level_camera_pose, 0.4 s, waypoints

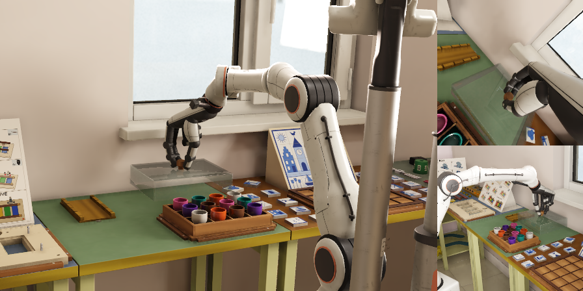R -86 479 1888, -2 100 3, -75 -4 66, 17, tips 21 48 176, 34 86 178, 9 86 178, -14 60 80, -31 60 72. Base. Camera 1382, 1 22 98, 100 -4 0
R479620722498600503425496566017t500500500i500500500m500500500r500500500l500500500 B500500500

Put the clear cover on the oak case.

R486608710498600503425496566002t504533487i497484494m499485493l501500500
